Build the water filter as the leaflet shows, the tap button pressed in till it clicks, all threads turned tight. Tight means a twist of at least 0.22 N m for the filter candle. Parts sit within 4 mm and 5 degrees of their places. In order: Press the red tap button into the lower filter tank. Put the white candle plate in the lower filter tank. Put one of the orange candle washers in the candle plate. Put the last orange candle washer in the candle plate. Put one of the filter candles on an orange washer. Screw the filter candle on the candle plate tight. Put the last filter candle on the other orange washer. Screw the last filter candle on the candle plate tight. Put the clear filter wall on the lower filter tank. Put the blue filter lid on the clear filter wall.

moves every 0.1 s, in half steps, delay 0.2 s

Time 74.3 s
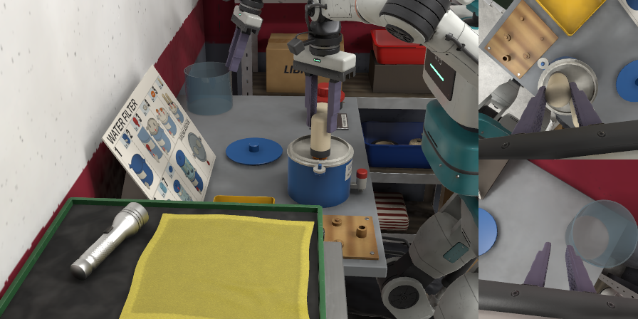C527 R488645669468594491472500596028e585583669 L540636544500600500426500568043e565554475

L500502500502588500500
L500502500502602500500e482528488
L500502500502608500500
L500502500500610500500
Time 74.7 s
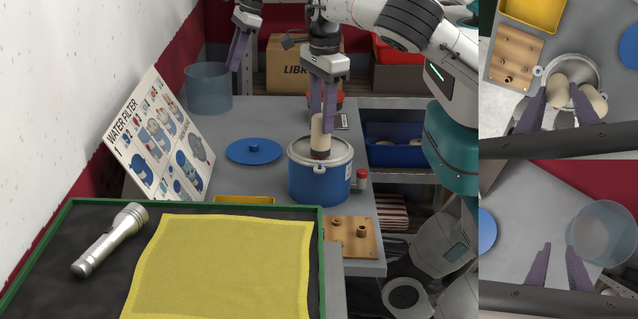C527 R488645669468594491472500596028e585583669 L540637544500600500480500598043e561559473

L500502500500610500500e484528492
L500502500500608500500
L500502500500608500500e488526492
L500502500500608500500
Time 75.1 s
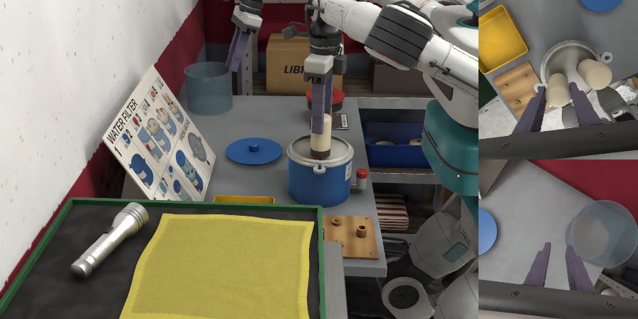C527 R488645669468594491472500596028e585583669 L540637544500600500559500581043e558565471

L500502500500608500500
L500502500500608500500e490524498
L500502500500608500500
L500502500500608500500e490522498
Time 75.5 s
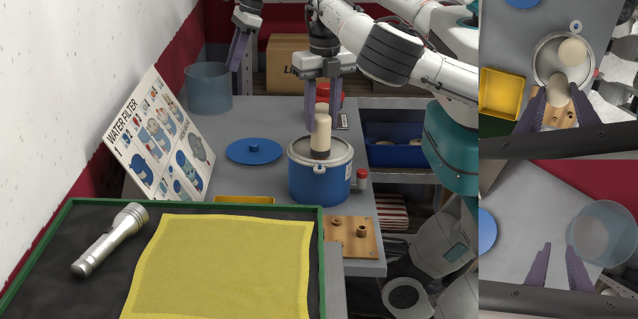C527 R488645669468594491472500596028e585584669 L540637544500600500599500511043e555571471

L500502500500608500500
L500502500500608500500
L500502500500610500500e494518502
L500502500500610500500
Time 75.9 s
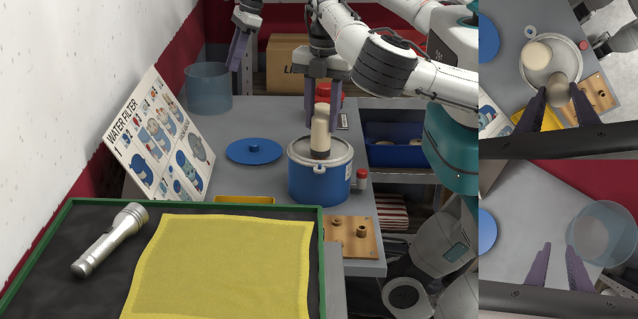C527 R488645669468594491472500596028e585583669 L540637544500600500576500435043e553577470

L500502500500608500500
L500502500500608500500e494518502
L500502500500608500500
L500502500500602500500
